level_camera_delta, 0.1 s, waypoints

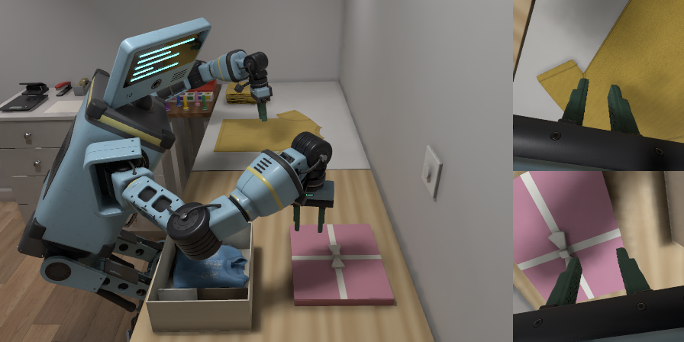R 102 647 847, -1 100 0, -99 -1 15, 45. L -1 641 1533, 9 99 -8, -27 10 96, 26. Base. Camera 1581, -2 50 87, 100 4 0

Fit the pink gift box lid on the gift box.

R564540508499487499500 L500500499500500499500 B500500500
